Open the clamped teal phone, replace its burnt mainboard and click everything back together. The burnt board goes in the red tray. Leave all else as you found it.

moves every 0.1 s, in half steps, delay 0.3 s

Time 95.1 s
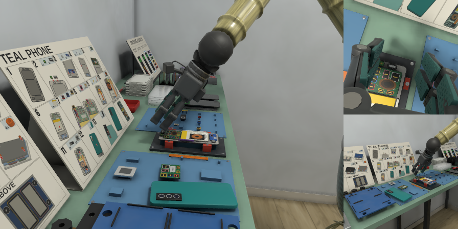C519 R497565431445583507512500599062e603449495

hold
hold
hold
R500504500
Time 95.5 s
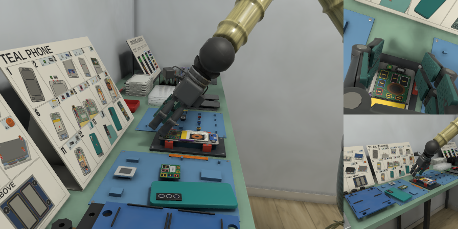C519 R497567429443582507512500599062e601448490

R502510498
R502510498
R500508500
R500506502
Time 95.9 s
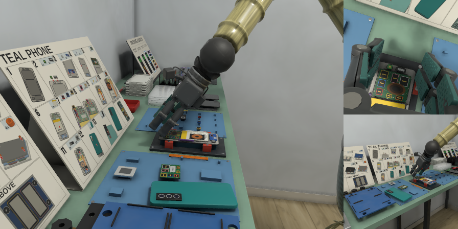C519 R497568429443582507512500599062e601448490

R500504500
hold
R500502500500500500486
hold
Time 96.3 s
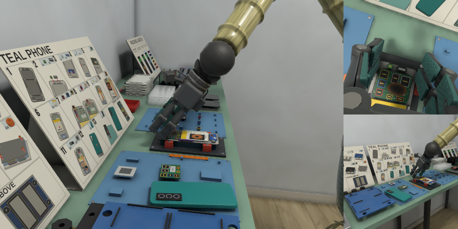C519 R497570429443582507512500599062e600449489

R500502502
hold
hold
hold
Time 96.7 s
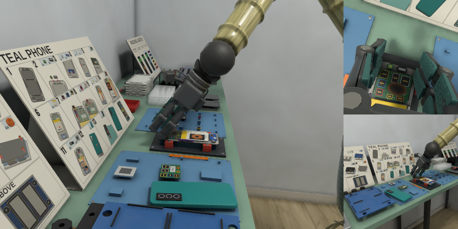C519 R497569429443582507512501599055e600449489

R500498500500500500490
R500492500
R500482500
R500476502
R499474516e514498523
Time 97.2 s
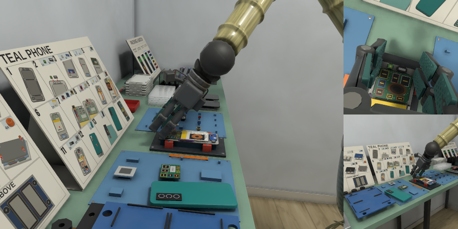C519 R497569429443582506512501599055e600449489

R497476534500502500500e515500537
R493482562
R489490585500502500500
R485496599500504500500e522512566
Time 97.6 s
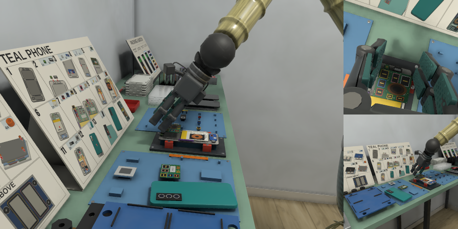C519 R497564431443582507512500599054e602448491

R481498605e518518570
R477500604500504500500e516520566
R471500602500504500500e513522561
R465498599502504500500e509526557
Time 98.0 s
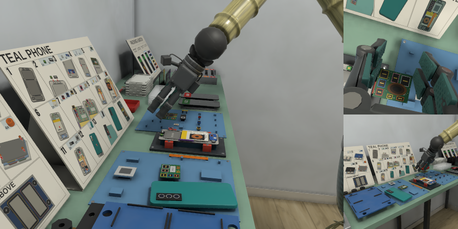C519 R494562450443582508514501599054e607449504

R461500597502504500500
R454500594500504500500
R444498590500504500500e490538545
R435500583e479544538
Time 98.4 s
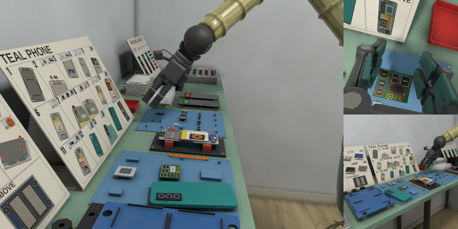C519 R487562472443582509517501599054e610454518

R427500576502504502500e472546528
R418500561500504502500
R416504547500504502500
R429510530
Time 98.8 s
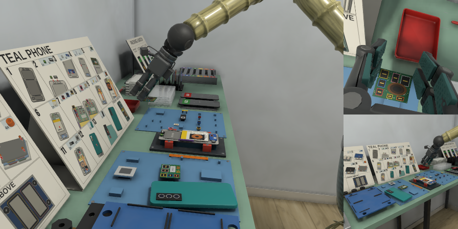C519 R475562491444582510519501598054e607463528

R448514516502502502500e464530493
R473510506
R490508501
R498506498
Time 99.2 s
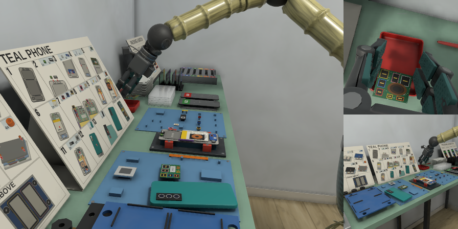C519 R459564501444582511521501598054e598473530

hold
hold
hold
R502498498
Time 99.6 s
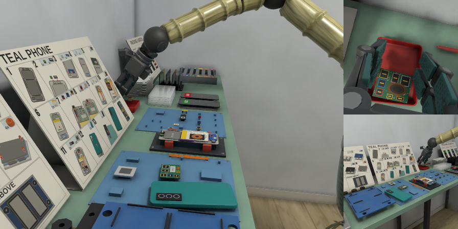C519 R456566502444582512522501598054e595475529

hold
R496500500500498500500
R490504501500496500500
R484510503500492500500
R477512506500486500500
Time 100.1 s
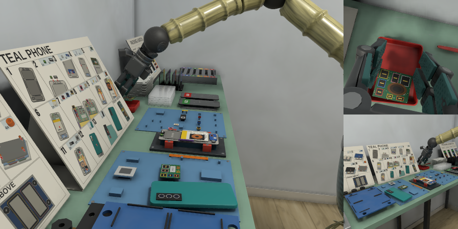C519 R456566501443582512521501598054e596475529

R478512504500488502500
R488512503500494502500
R496512500
R500516498
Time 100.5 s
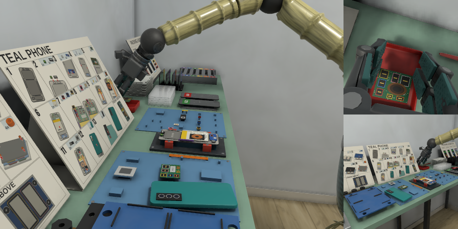C519 R453568502443582508514500599054e594479531

R500522498e495512506
R500522498e495514506
R502518500e496508502
R502510500e498502500
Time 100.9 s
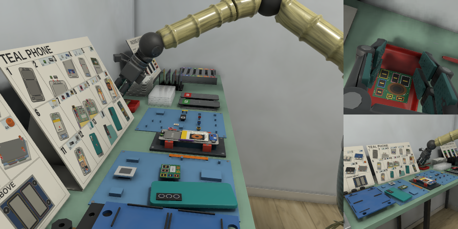C519 R451571503442581507513500599054e592482532

R500506500e498502500
Re498502500
R500502500
hold
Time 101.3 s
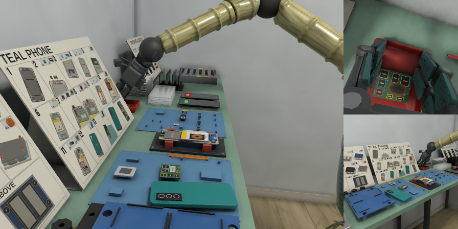C519 R452575502442581507513500599054e591484532

R500500498
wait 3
R500500500500500500510
R500500500500500500505
hold
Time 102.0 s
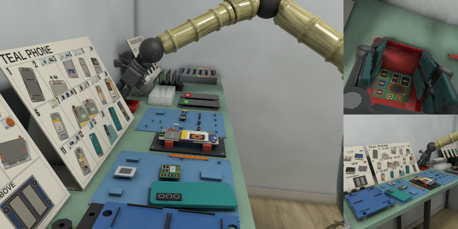C519 R452575502442581507513501599054e591484532

hold
hold
hold
R500494500
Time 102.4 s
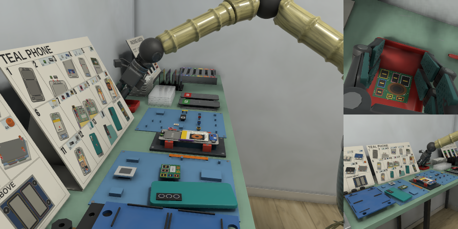C519 R452575503442581507513501599059e591484532

R500486500
R500476498
R502468498
R506462499
R516462497500500498500
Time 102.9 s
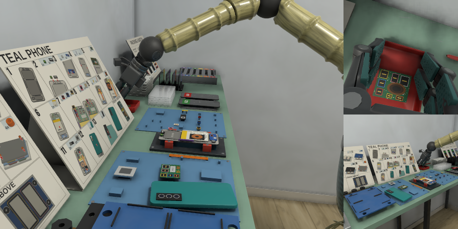C519 R452573503442581507513500599060e591483532

R541466490498498496500e531474513
R566472480498498496500e545464516
R582482463501498494500e548456506
R585492443501498492500e541454495
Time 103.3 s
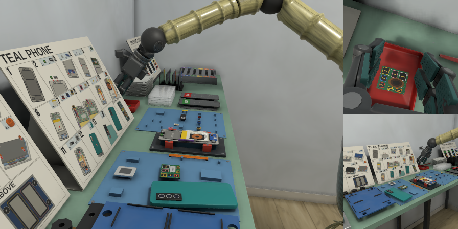C519 R454566502443582507513501599060e594480532

R580498429499498492500e531456485
R573502420499498492500e520460476
R562502409499498490500e507466466
R551502402499498490500e497470460
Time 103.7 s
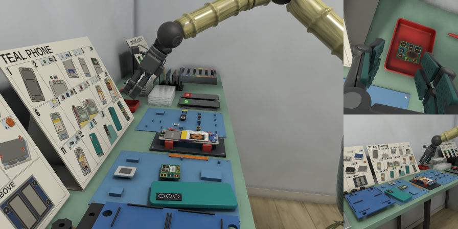C519 R471562492446584506511500599060e604471534

R543502397499498492500e490474453
R537502395499498492500e484478448
R531502394501498492500e479482446
R525502394501496492500
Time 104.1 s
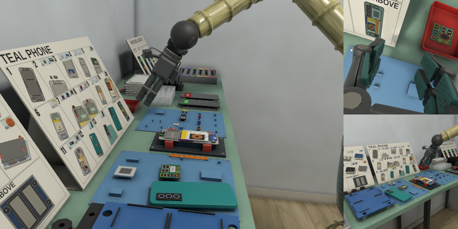C519 R484563473451587504510500600060e606462526

R521502393499496492500
R517502391499498492504e469494441
R513502391499498492500
R511502391499498492500
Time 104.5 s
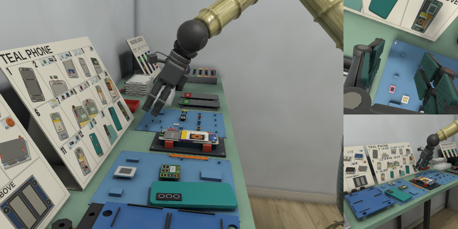C519 R490563450455589504508500600060e602458514

R509500392499498492500e465504435
R507502390499498494500e463510437
R503504392499498494500e464512435
R501506392499496494500e464516431
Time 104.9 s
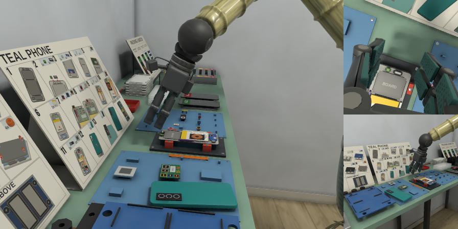C519 R493563427461592503507500600060e596456500

R501512392499496494500e462520428
R501522398499498494500e462524428
R499528418499498494500e467524439
R499532442e474524456
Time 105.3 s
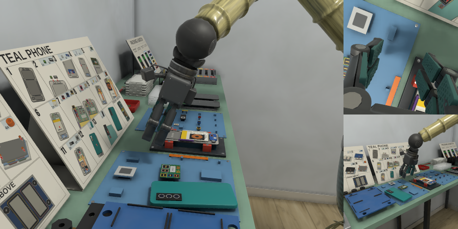C519 R494564403465594502505500600064e588459485

R498526472
R499516492
R500506500
hold
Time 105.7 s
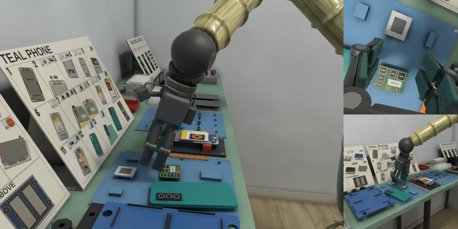C519 R494570387469595501504500600064e581464472

R500500500
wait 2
R500504500
R500510502
R500512502
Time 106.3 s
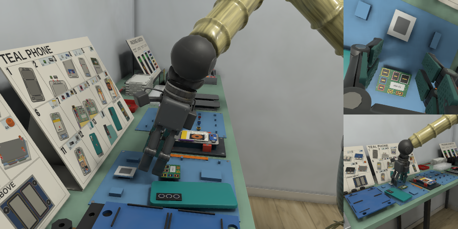C519 R494572387469595501504501600064e580465470

R502510500
hold
R500502500
hold
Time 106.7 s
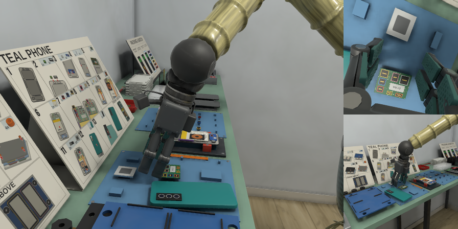C519 R493574387469595501504501600064e579465470

hold
hold
R500500498500500500484
hold
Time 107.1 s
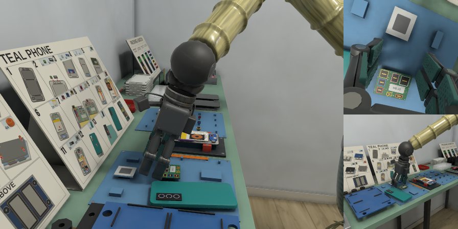C519 R494574387469595501504501600064e579465470

hold
hold
hold
hold
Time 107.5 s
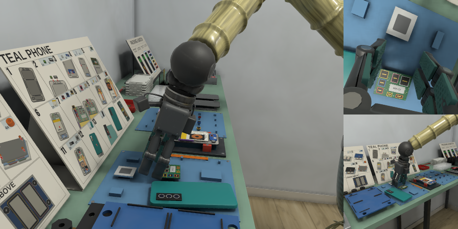C519 R494574387469595501504501600055e579465470

R502494500500500500490
R502486502
R501476508
R500470522e508492525
R500468550500502500500e516488546
R501470580500506498500e525484562
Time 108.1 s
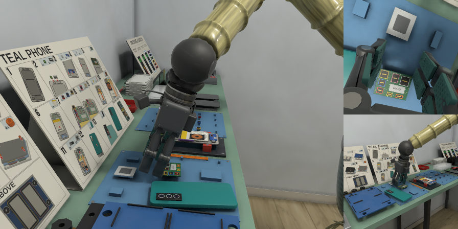C519 R494573387469595501504501600054e580465470

R503476601500506498500e530484575
R503484609500506500500e531486579
R505496609500506500500e532490575
R503502605500506500500e528496569
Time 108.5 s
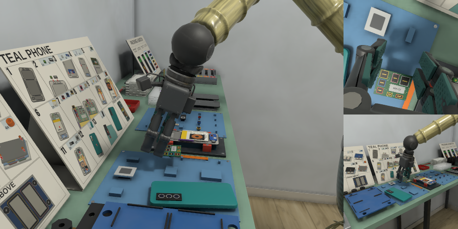C519 R494566400469595501507501600054e583462479

R503510587502506498500e519502554
R503516562502504498500e511504537
R501518532
R501512512
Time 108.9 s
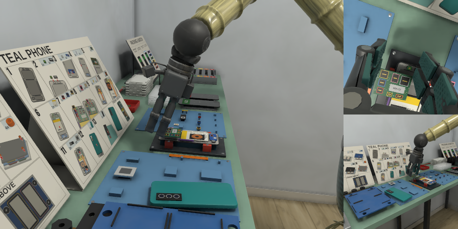C519 R495565423469595502511501599054e590460496

R500506502
hold
hold
hold
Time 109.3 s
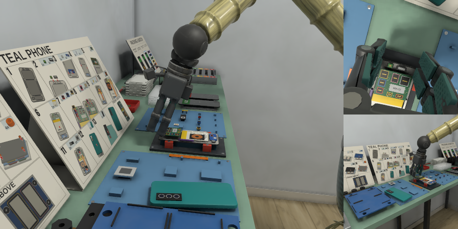C519 R495569429469595503512501599054e592460501

R500502498500502502500
R500506498
R502506500
R500506500
R500504500
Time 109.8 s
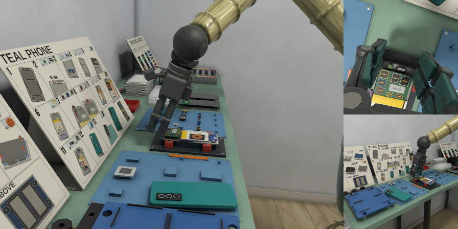C519 R495569429469595503512501599054e592460500

R500504500
hold
R500502500
hold
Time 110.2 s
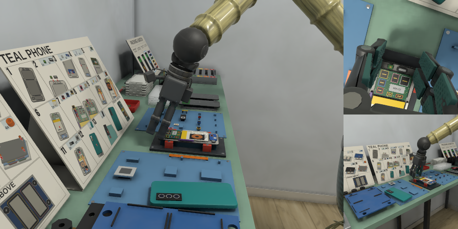C519 R495570429468595503513501599054e591460500

hold
R500500500500500500510
R500500500500500500506
hold
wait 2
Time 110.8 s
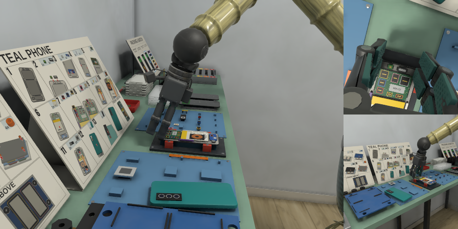C519 R495570429469595503513501599055e591460500

hold
R500496500
R500490500
R502482504
R505478514500500500494
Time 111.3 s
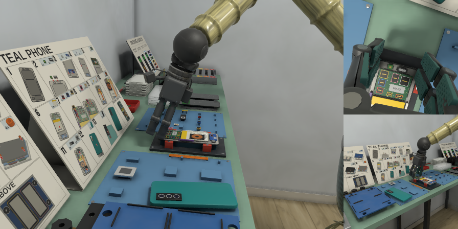C519 R495570429469595503513501599061e591460500

R510478543498500498500e522498542
R518482570498500496480e531504565
R522488594498500496500e539506578
R525494603501500494483e543508580
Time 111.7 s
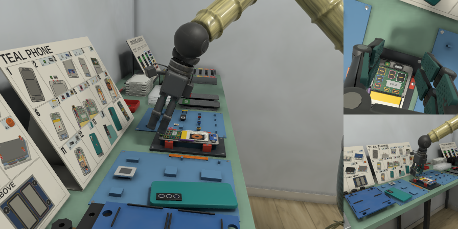C519 R496567432469595503512501599056e593459501

R527498607501500494500e545512580
R527502609501500494487e547514578
R527502609501500494500e548516574
R525502609501500494500e548518572
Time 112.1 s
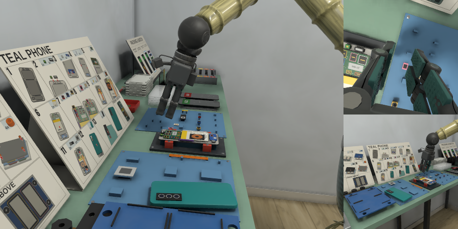C519 R500564452472596503513501599026e601460517

R525510605501500494500e544522568
R523520602501500494500e541526562
R519528584501500494500e530524549
R513528559e517520534
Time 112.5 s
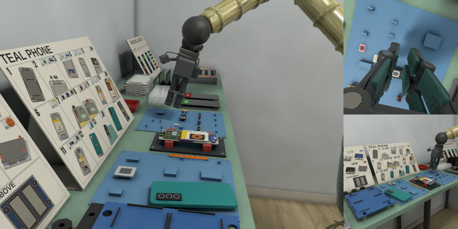C519 R506565476475597502512501599016e612464534

R507524531
R503516510500500498500
R500508500
hold
